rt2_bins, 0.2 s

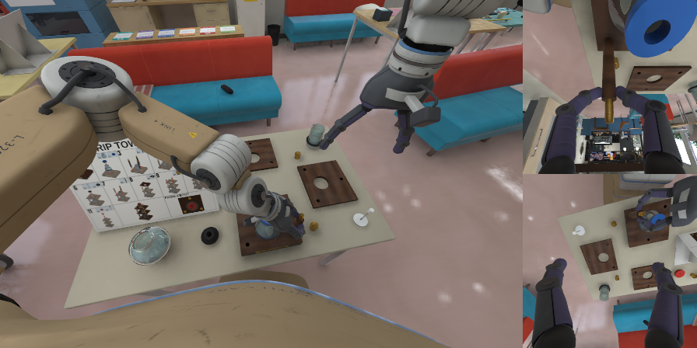R 369 -179 370, 0 0 -100, 0 100 0, 126, tips 0 -74 146, 0 74 147. L 288 -82 157, 16 -55 -82, 95 30 -1, 15, tips 0 15 145, 0 -17 146. Base. Head 4 54. Camera 95 4 633, 58 4 -81, 7 -100 0

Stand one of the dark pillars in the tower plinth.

0 128 128 128 128 128 128 0 128 128 128 128 128 128 128 128 129 128 128 128 228 128 142 134 128 108 137 128 128 128 128 128
